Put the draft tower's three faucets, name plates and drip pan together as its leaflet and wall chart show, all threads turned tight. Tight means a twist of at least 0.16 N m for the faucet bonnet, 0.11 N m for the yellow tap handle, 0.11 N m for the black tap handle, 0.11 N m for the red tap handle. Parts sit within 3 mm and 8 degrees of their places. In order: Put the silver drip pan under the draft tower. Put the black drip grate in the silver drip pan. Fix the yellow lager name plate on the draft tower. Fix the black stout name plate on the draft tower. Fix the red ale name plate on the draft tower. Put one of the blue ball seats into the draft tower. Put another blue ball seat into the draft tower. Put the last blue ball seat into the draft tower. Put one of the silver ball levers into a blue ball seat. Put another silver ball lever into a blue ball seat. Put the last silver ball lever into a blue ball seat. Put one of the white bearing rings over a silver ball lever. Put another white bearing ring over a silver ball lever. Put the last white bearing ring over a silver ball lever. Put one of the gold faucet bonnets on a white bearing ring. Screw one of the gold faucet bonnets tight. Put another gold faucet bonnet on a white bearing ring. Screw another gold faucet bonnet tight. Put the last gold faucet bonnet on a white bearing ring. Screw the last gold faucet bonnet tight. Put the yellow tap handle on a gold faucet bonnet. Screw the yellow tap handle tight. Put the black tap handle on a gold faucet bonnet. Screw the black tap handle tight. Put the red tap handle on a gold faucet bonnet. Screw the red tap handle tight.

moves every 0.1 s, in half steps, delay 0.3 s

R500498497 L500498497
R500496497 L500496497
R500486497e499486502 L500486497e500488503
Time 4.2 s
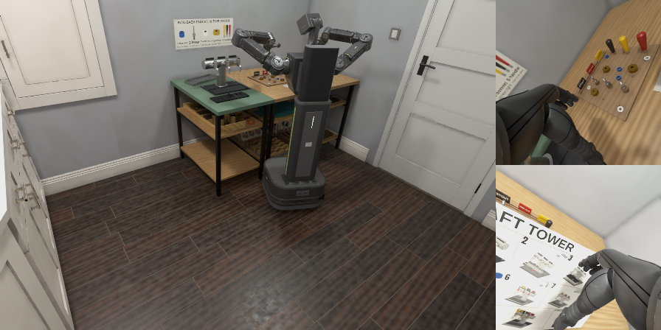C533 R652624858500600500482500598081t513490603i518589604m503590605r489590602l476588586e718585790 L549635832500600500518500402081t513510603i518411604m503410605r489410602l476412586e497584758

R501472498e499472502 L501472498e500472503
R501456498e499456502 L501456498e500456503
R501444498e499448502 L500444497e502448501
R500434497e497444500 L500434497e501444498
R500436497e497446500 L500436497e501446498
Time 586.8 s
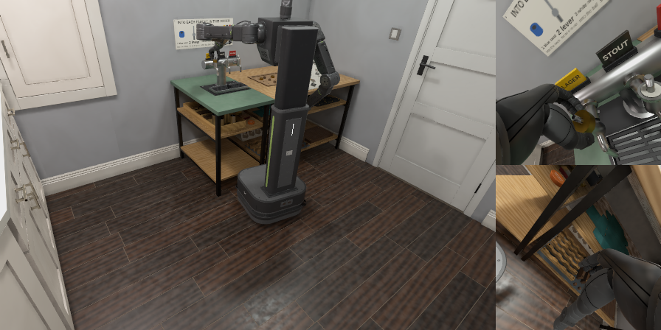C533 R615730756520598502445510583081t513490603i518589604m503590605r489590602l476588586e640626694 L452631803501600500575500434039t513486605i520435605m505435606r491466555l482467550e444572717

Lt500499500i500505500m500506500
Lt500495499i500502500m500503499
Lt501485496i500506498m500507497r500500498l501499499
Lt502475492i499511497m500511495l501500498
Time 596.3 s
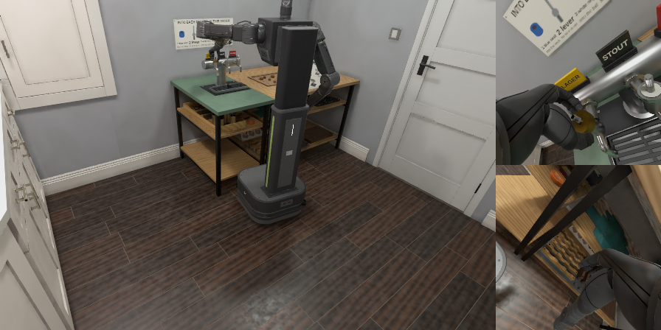C533 R616730756520598502445510583081t513490603i518589604m503590605r489590602l476588586e640626694 L452631803501600501576500435038t513486604i520435605m506435605r492466555l482468550e444569717

Lt500497500i500504500m500504500
Lt500495500i500505500m500505500
Lt500495500i500505500m500506500
Lt500496500i500501500m500501500
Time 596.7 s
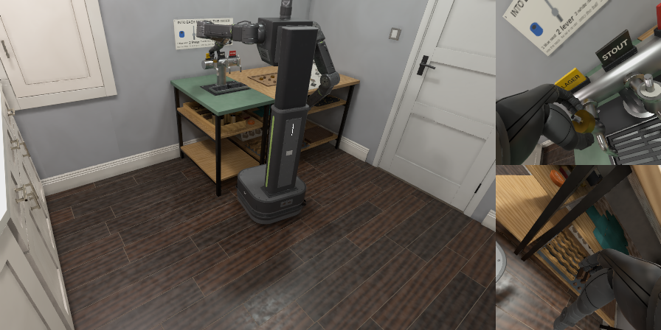C533 R616730756520598502445510583081t513490603i518589604m503590605r489590602l476588586e640626694 L452631803500600500576500435038t513486604i520435605m506436605r492466555l482468550e445569718

Lt500494499i500504499m500504498
Lt501483496i499509498m499509497r500500498l500500498
Lt502474492i499514496m499513495
Lm499513495r500500497l501500498
Lt503474491i498515496m500514495l501500498
Lr500500498
L501498497500510500500r500500498l500500498
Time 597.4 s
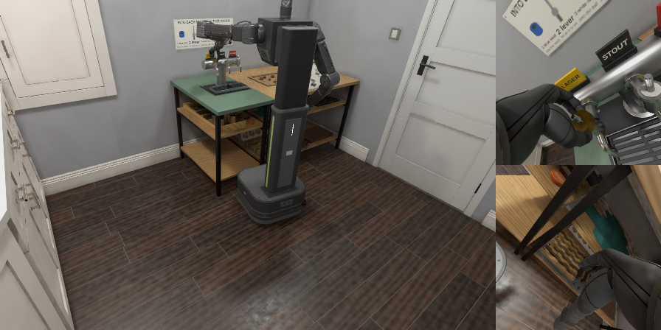C533 R615730756520598502445510583081t513490603i518589604m503590605r489590602l476588586e640626694 L452631803500600500576500435029t512481604i521440605m505440605r492466552l483467548e445569718

L502498499500550500500r500500498l500500498
L502498499500594500500
L501500497499622498500t503474491r499500498l500500498e474492450
L501500496501630497500
L501498497504626499500
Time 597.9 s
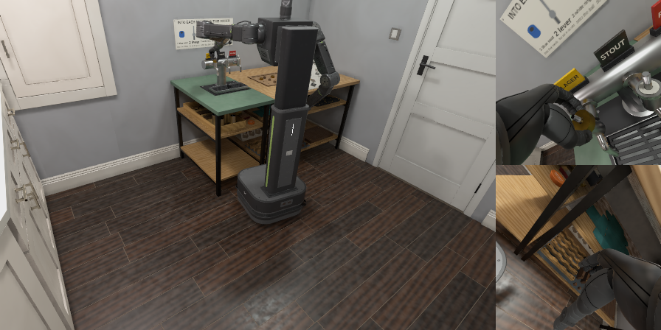C533 R616730756520598502445510583081t513490603i518589604m503590605r489590602l476588586e640626694 L452631803500600499570499429029t512481604i520440605m506440605r492466550l483467546e444569716

L501498497504622499500
L499498498504624499500
L502498499503630497500r500499499l500499499
L504498499505614496500
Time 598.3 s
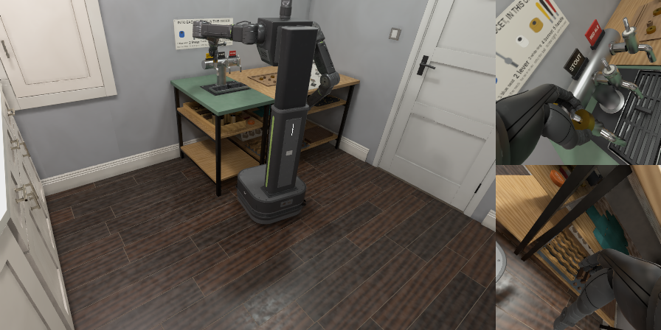C533 R615730756520598502445510583081t513490603i518589604m503590605r489590602l476588586e640627694 L452631803500600498496498400028t513481604i520440605m505440605r492467548l482467544e440569709

L506498498505574494500
hold
hold
Lt500474492r500499500l500499500
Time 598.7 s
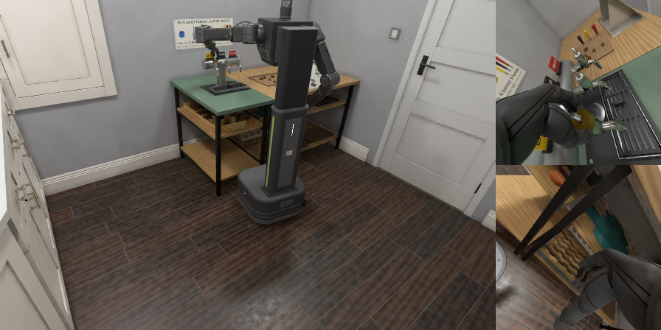C533 R616730756520598502445510583081t513490603i518589604m503590605r489590602l476588586e640627694 L452631803499600499438499421028t514481604i520439605m505440605r492466548l482467543e443575714

L503498497
Lt500480494i499511497m500510497
Lt501493498i500504499m500503499
Lt501500500i500499500m500499500r500501500l500501500
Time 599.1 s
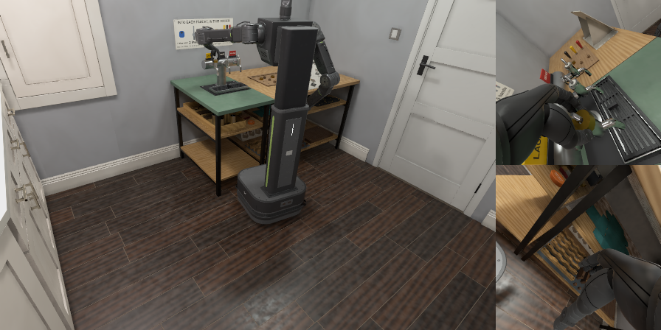C533 R615730756520598502445510583081t513490603i518589604m503590605r489590602l476588586e640627694 L452631803501600500427501431028t513481604i520440605m505440605r492466548l482466543e445577717

Lt501501500i500498500m500499500
Lt501501500i500498500m500498500
Lt501501500i500497500m500498500
Lt501503500i500497500m500497500
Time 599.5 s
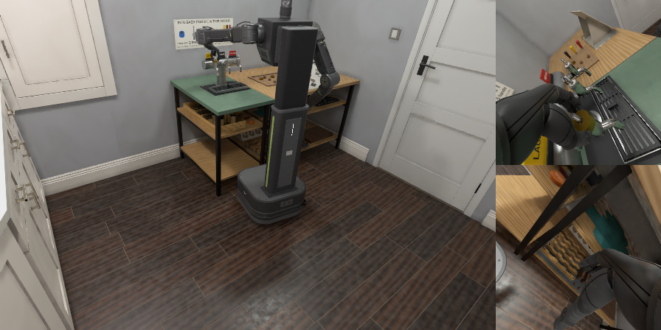C533 R615730756520598502445510583081t513490603i518589604m503590605r489590602l476588586e640627694 L452631803501600500428501431032t513483604i520439605m505439605r492466548l481466543e445577717

Li500499500
L502498499500492500500m500499500r500500501l501500501
L499498498499454503500t499501500l501501502e481478472
L499498498499410503500t499500500r500500504l501501504
L501498496501384502500
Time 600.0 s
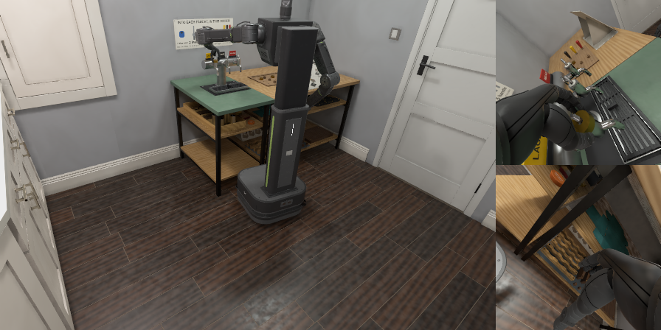C533 R615730756520598502445510583081t513490603i518589604m503590605r489590602l476588586e640627694 L452631803501600500428501431038t514486604i520436605m505435605r492466548l481466543e445577717

L505498496502380499500i500499500
L507498496504378499500r500500502l500500501e491470486
L506498500504374499500i499500500l500500501
L503496503504366501500r500500502l500500501
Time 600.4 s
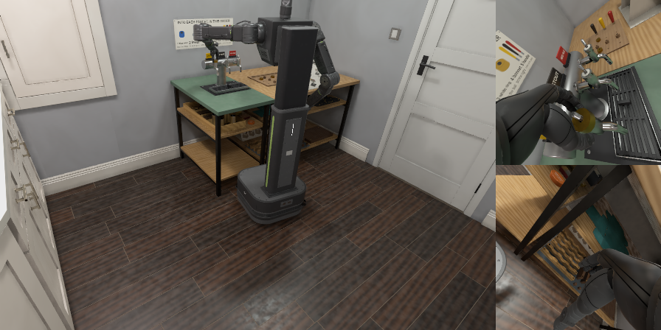C533 R615730756520598502445510583081t513490603i518589604m503590605r489590602l476588586e640626694 L451632803499600498469498405038t513487604i520436605m505435605r492466551l482467547e441572711

L501494502503360501500r500500502l500500501e528504556
Re502500499 L499494503503382503500l500500501e531496559
L500494500503426503500l500500501
Lr500500501l500500501
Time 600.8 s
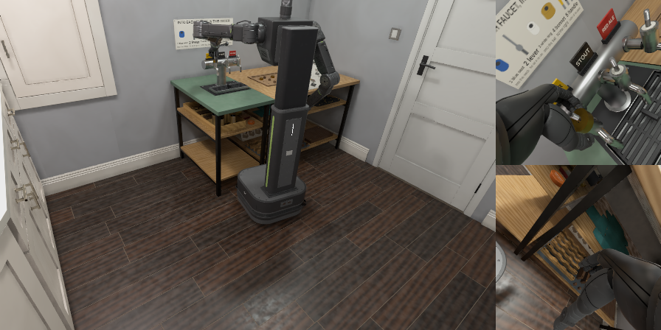C533 R615730756520598502445510583081t513490603i518589604m503590605r489590602l476588586e640626694 L452632803501600498541498409039t513487604i520435605m505435605r492466553l482468548e441568710

hold
hold
hold
Lt500497500i500502500m500503500
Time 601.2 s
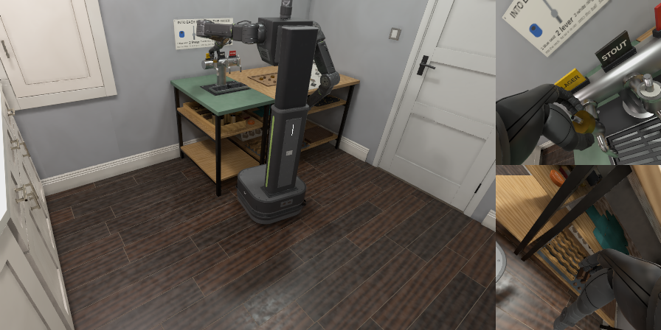C533 R616730756520598501445510583081t513490603i518589604m503590605r489590602l476588586e640626694 L452631803501600501575500434039t513487604i520435605m505435605r492466555l482468549e444568717

Lt500495500i500505500m500505500
Lm500505500
Lt500496500i500505500m500505500
Lt500496500i500502500m500503499
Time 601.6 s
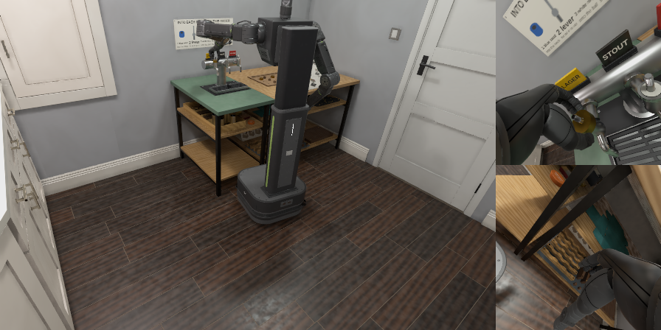C533 R615730756520598502445510583081t513490603i518589604m503590605r489590602l476588586e640626694 L452631803500600500575500434036t513485604i520437605m505437605r492466555l482468550e445568718

Lt501485497i499507498m500507497r500500498l501499499
Lt502476493i499511497m500511495l501500498
Lt502474492i499512497m500512496r500500497l501500498
Lt502473492i499514497m500513496l500500498
Lr500500498l500500498
L502498499500506500500m499514495r500500498
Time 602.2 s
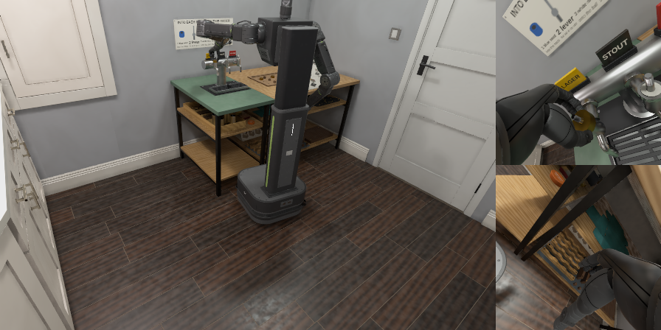C533 R615730756520598502445510583081t513490603i518589604m503590605r489590602l476588586e640626694 L452631803500600500575500434029t513482604i520440605m505440605r492466553l483467548e445568718

L502500499500546500500t502474491r500500498l501499498
L502500499500590500500
L503500497499620498500m500513495r500500498l500499498e473492446
L503500495501628497500
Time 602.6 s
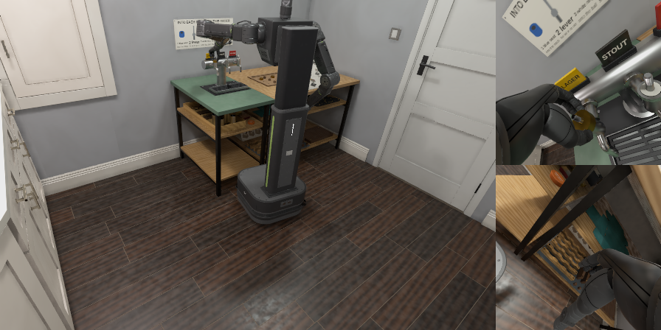C533 R615730756520598502445510583081t513490603i518589604m503590605r489590602l476588586e640626694 L452631803500600500574500432029t513482605i520440605m505441605r492466551l482467546e444568718

L501500497502626499500
L500500500504622499500t502476492i498515496m500515495r499499499l500499499
L500500500504624499500
L500500500504630499500
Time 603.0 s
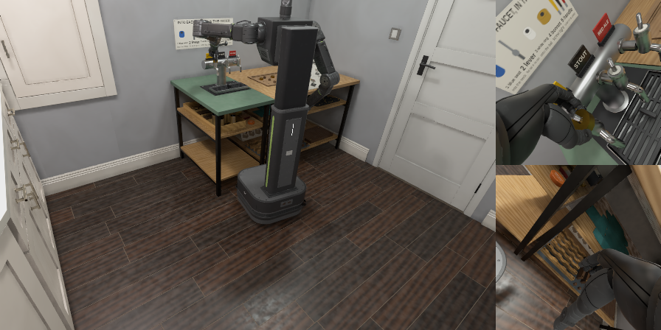C533 R615729756520598502445510583081t513490603i518589604m503590605r489590602l476588586e640626695 L452632803501600498516498401028t513480604i520439606m504439605r492466549l482466544e441567710

L504498499505618496500
L504498499505578494500r500499499
hold
L503498497
